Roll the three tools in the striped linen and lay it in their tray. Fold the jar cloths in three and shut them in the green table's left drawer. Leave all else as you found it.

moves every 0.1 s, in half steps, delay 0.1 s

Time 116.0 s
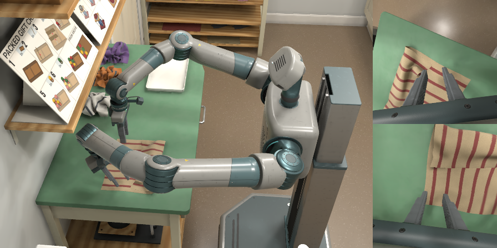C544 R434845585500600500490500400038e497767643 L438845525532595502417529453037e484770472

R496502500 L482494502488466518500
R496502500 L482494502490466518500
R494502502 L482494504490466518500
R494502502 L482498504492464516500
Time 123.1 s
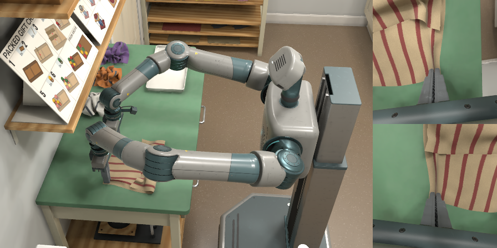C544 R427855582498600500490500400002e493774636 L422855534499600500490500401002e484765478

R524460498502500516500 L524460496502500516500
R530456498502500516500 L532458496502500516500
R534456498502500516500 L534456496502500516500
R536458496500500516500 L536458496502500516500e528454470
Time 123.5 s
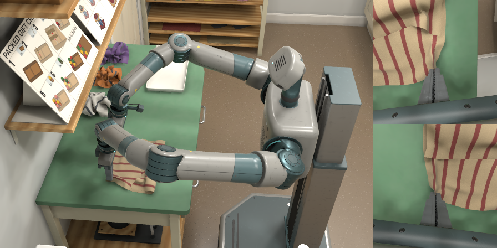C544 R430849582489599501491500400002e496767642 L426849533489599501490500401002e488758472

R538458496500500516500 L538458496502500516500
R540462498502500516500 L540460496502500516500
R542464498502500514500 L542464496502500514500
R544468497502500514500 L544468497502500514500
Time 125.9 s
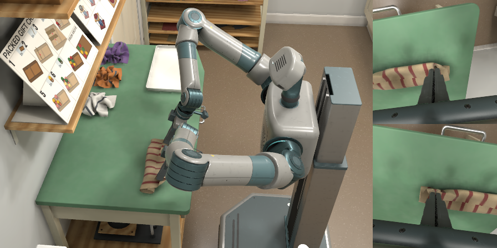C544 R480844577459591503490499400002e508746651 L475844528460591504490500400002e504742451

L512506500
R506502500
hold
hold
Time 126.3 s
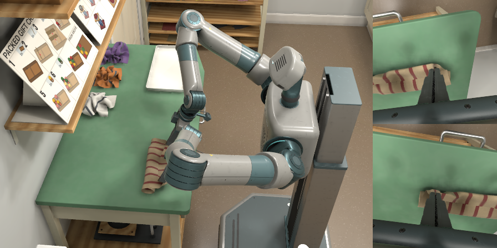C544 R482846577459591503490499400002e507747650 L478846528460591504490500400002e503742452

hold
R508502500 L508502500
R514504500500500498500 L514506498500500498500
R522508500500500496500 L522510496498500494500
R528512500500500492500 L526512496498500492500
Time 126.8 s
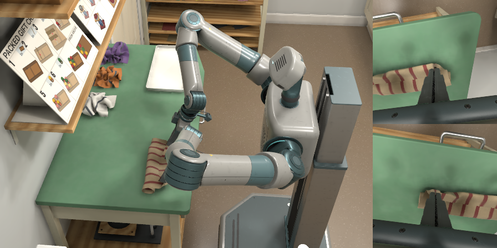C544 R483846577460592503490499400002e507747650 L479846528460592504490500400002e503742452

R530516500500500490500 L530516496498500490500
R530518500498500488500e496510500 L530518498498500488500
R524516500498500490500 L524516498500500488500
R520512500498500490500 L518512498500500490500
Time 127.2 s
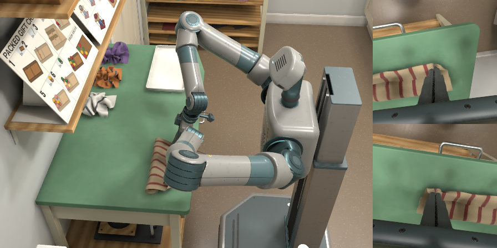C544 R488849576465594503490500400002e506748650 L483849527465594503490499400002e502743452

R512508500500500494500 L512506498
hold
hold
hold
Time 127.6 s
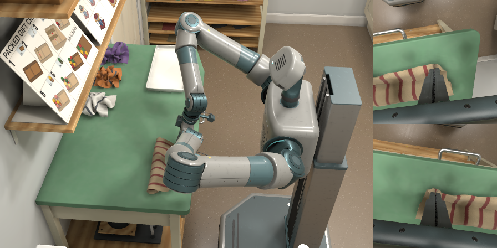C544 R490851576469595503490500400002e505749650 L485851527470595503490500401002e502744452

R502498500500500500540 L502498502500500500540
R502498500500500500540 L502498502500500500540
R502498500500500500524 L502498500500500500527
hold
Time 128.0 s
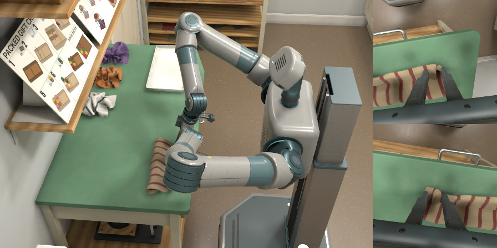C544 R490851576469595503490500400042e505749650 L486851527470595503490500400043e502744452

hold
hold
hold
R502490502 L502492500
R504480502498500498500 L502482498498500498500
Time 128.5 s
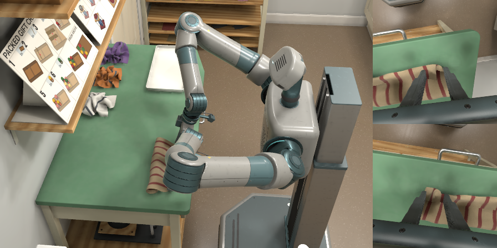C544 R490851576469595503490500400044e505749650 L486851527470595503490500400044e502745451

R504466502498506494500 L502470494498500494500
R500460500496512492500 L500462488498500492500e526478478
R496462496494522492500 L496464480500500492500e530484468
R492470490492530492500 L490468472500500492500
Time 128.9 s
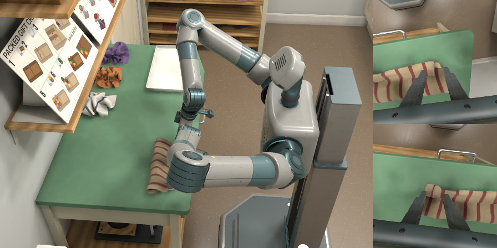C544 R490846576473596503486499401044e507747652 L485846525473596502490500401044e505742449

R488478488492536492500 L488476468500500492500
R486482486492538492500 L486480468498500492500
R486484486492538494500e496496488 L486482468498500492500
R488484486490538494500e498494488 L488480470498500492500
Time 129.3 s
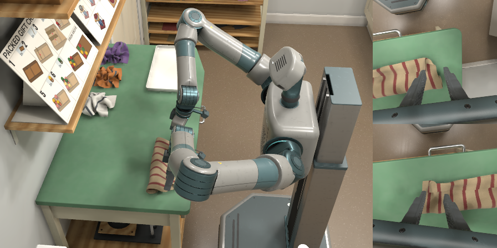C544 R488842574479598503464495407044e508746651 L483842519478598502490500401044e510741442

R488482486490538494500 L488480468498500492500
R488484484490540494500 L488482468498500492500
R486486484492540494500 L486482468498500492500e512520466
R486488482492538494500 L486484468500500494500e506536468
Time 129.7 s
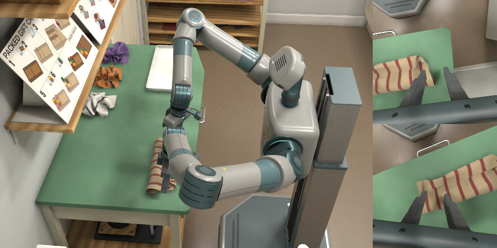C544 R485839571483599502442492419044e508744649 L480839513483599502490500401044e513742437

R486488482492538494500 L488486466498500494500e506534466
R486490480494540494500 L486488464498500494500
R486496478494540494500 L486490464498500494500
R486498476496540496500 L486492464498498494500
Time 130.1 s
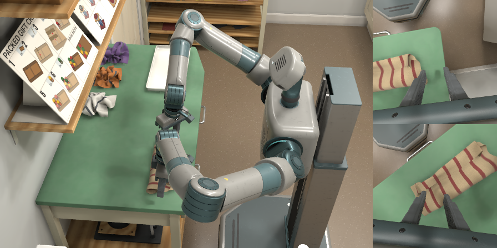C544 R482837567488599502423492436044e507744646 L478836507488599501489500401044e515747430

R488500476496540496500 L486494464498500494500
R488500474496540496500 L486494464500500494500
R488500474496538494500 L488494462500500494500
R486500474496538494500e492500468 L486494464498500494500
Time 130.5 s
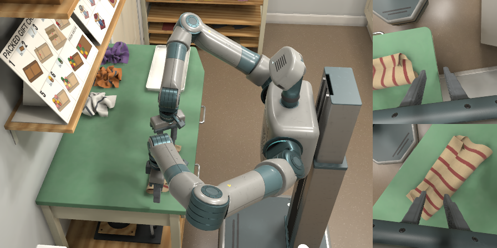C544 R480838563492600502409493458044e505745641 L475836500492600501490500401044e518750426

R486500474496540494500e492500468 L486494464498500494500
R486500476496540496500 L486492464498500494500
R488500476496540496500 L486492464498500494500
R488500474496538496500 L486494464498500494500
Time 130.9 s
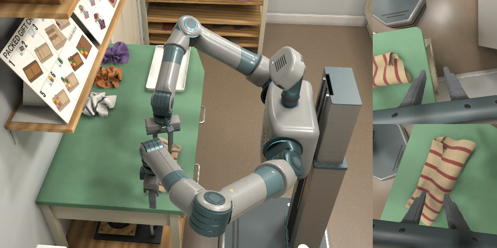C544 R477838558496600502402497482044e504744635 L472835493496600500490500401044e520753423

R488498476496536496500 L488494468e504504496
R490498480498530496500 L490494472498500496500
R494498486498524498500 L492494478
R496500490498516498500 L494496484500500496500
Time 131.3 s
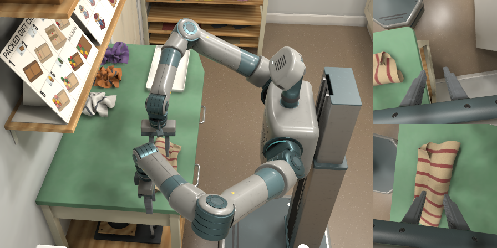C544 R475838553499600501400499504044e502745630 L469834487499600500490500401044e521754421

R498500494498510500500
hold
hold
R502498502500500500500
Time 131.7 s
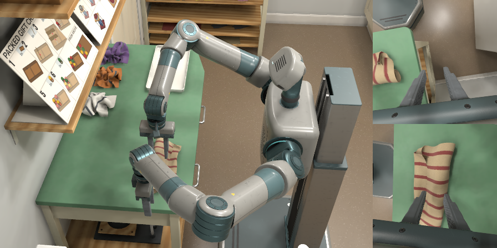C544 R474838552500600500400500510044e502745629 L469834485501600500490500401044e522754420

hold
hold
R502498502500500500520
hold
hold
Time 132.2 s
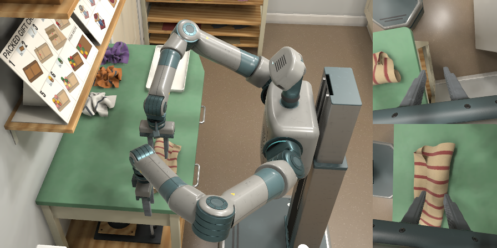C544 R474838552500600500400500510058e502745629 L469834485501600500490500401044e522754420

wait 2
R500502502
R496504502
R492510504
R488514504
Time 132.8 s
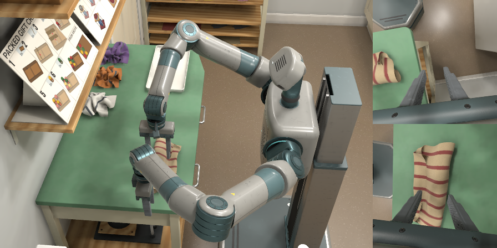C544 R474839552500600500400500510064e502746629 L469834485501600500490500401044e522754420

R486522504
R486528504
R492532504
R496534502
